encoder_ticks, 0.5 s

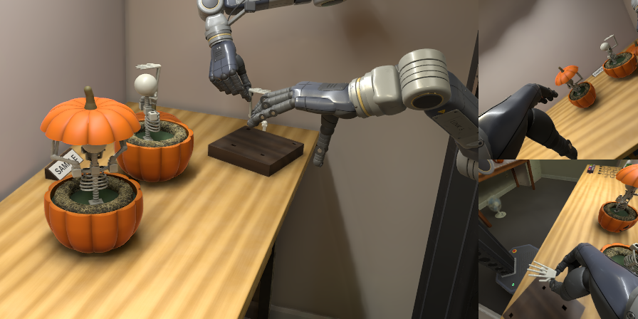R joints 89 62 -95 72 100 -94 -59, 296 -392 191, -54 16 -83, 53 83 -19, 3, tips 15 34 124, 16 57 126, 7 45 63, -10 43 56, -22 42 51. L joints 7 1 11 122 51 -83 -47, 430 140 317, 32 -29 -90, -67 60 -43, 96, tips 15 12 123, 21 -106 124, 4 -106 125, -13 -107 122, -28 -104 102. Torso joints 712. Base. Camera 856 1024 737, -33 -84 -43, -94 33 6
3066,2755,968,2871,3187,977,1373,3,15,34,124,16,57,126,7,45,63,-10,43,56,-22,42,51,2129,2064,2175,3438,2627,1098,1513,96,15,12,123,21,-106,124,4,-106,125,-13,-107,122,-28,-104,102,712,0,0,2048

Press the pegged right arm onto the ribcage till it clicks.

3132,2737,997,2928,3188,1076,1574,0,17,43,122,17,48,123,7,45,63,-10,42,56,-22,42,51,2129,2065,2176,3438,2627,1097,1514,96,15,12,123,21,-106,124,4,-106,125,-13,-107,122,-28,-104,102,711,0,0,2048
